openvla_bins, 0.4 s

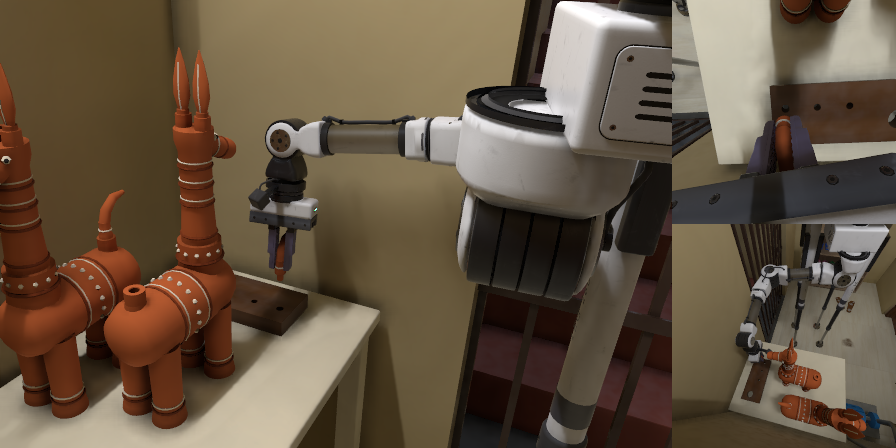R -100 69 1036, -9 96 28, -97 -15 19, 16. Base. Camera 630, 5 -91 -42

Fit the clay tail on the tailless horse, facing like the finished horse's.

132 125 109 129 110 120 21 128 128 128
